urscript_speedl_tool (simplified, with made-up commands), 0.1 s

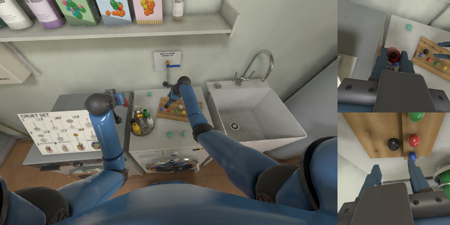R 2 704 593, -39 90 19, -14 14 -98, 55. L -249 489 425, -6 68 73, 99 -6 14, 26. Base. Camera 813, 0 83 56, 100 0 0

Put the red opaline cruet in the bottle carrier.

right: speedl(in_tool([0.078, 0.005, 0.017, 0.00, 0.37, -1.10]), a=5)
right: rq_move(107)
left: speedl(in_tool([0.050, 0.243, -0.016, -0.22, 0.01, -0.11]), a=5)
left: rq_move(255)
set_base([0.000, 0.000, 0.00])
